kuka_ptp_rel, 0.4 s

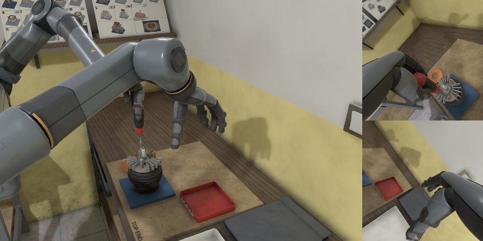R joints 69 111 -45 119 111 -65 13, 515 -335 418, 0 1 -100, 94 35 0, 96, tips 17 -13 122, 29 106 123, 6 107 125, -18 107 121. L joints 133 32 -101 101 117 -100 152, 488 -16 350, 0 0 -100, -33 -95 0, 25, tips 17 -26 123, 25 -69 125, 6 -66 124, -13 -42 57. Torso joints 723. Base. Camera 223 -862 738, 40 81 -43, 89 -45 -2

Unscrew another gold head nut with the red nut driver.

R: PTP_REL {A1 -0.06, A2 0.38, A3 -0.10, A4 -0.08, A5 0.41, A6 0.21, A7 -0.44}
L: PTP_REL {A1 0.53, A2 -0.74, A3 -0.37, A4 -0.83, A5 0.99, A6 -0.14, A7 0.70}
L: GRIP(10.7)
